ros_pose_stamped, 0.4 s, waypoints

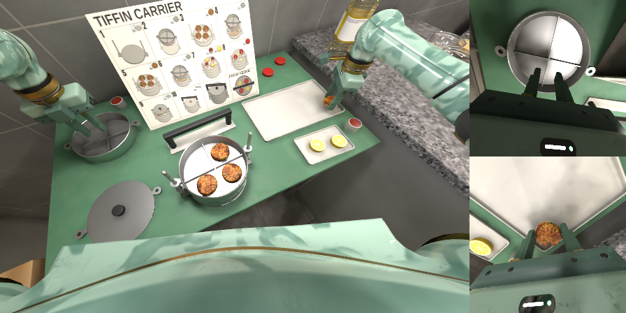R 567 -382 29, 0 0 -100, 98 -20 0, 49. L 466 376 74, 0 0 -100, 37 -93 0, 29. Base. Camera 158 -5 436, 46 -4 -89, -8 -100 0
right_pose: {position: {x: 0.5674, y: -0.3821, z: 0.0287}, orientation: {x: -0.774, y: -0.633, z: 0.002, w: 0.001}}
right_gripper: {position: 0.0492}
left_pose: {position: {x: 0.4657, y: 0.3765, z: 0.0741}, orientation: {x: 0.982, y: 0.188, z: -0.002, w: 0.001}}
left_gripper: {position: 0.0286}
base: {forward: 0.0000, left: 0.0000, turn_left: 0.000}

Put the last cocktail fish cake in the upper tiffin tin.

right_pose: {position: {x: 0.5549, y: -0.3166, z: 0.0727}, orientation: {x: -0.782, y: -0.623, z: 0.001, w: 0.000}}
right_gripper: {position: 0.0464}
left_pose: {position: {x: 0.4654, y: 0.3769, z: 0.0743}, orientation: {x: 0.982, y: 0.188, z: -0.001, w: 0.001}}
